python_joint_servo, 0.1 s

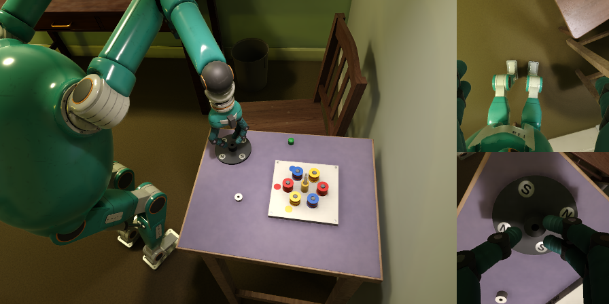R joints 141 15 111 138 81 74 84, 283 -440 46, 0 0 -100, 92 -40 0, 21, tips 0 -20 145, 12 18 146, -12 18 147. L joints 143 33 -75 87 -66 96 -3, 432 -77 208, 0 0 -100, 0 -100 0, 126, tips 0 75 145, 12 -74 147, -12 -74 147. Torso joints 337. Base. Camera -117 -849 768, 41 43 -80, 59 -79 -13
right.servo_j([2.459, 0.270, 1.938, 2.405, 1.417, 1.284, 1.461])
right.gripper.move(0.021)
right.move_thumb(0.000, -0.020, 0.145)
right.move_index(0.012, 0.018, 0.146)
right.move_middle(-0.012, 0.018, 0.147)
left.servo_j([2.494, 0.584, -1.314, 1.519, -1.153, 1.679, -0.053])
left.gripper.move(0.126)
left.move_thumb(0.000, 0.075, 0.145)
left.move_index(0.012, -0.074, 0.147)
left.move_middle(-0.012, -0.074, 0.147)
torso.move(0.337)
base.move(0.000, 0.000, 0.000)

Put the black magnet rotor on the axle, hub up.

right.servo_j([2.448, 0.275, 1.950, 2.403, 1.435, 1.281, 1.455])
right.gripper.move(0.031)
right.move_thumb(0.000, -0.025, 0.145)
right.move_index(0.012, 0.023, 0.146)
right.move_middle(-0.012, 0.024, 0.147)
